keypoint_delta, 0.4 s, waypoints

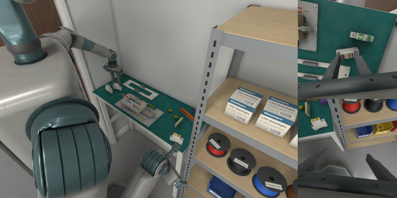R 82 751 368, 35 88 33, 51 12 -85, 128. L -306 819 1158, 0 100 0, -92 0 40, 43. Base. Camera 883, -3 66 75, 100 5 0

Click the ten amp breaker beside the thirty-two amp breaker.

R500500499500500501500500501 L568435416527499518471500485 B500500500
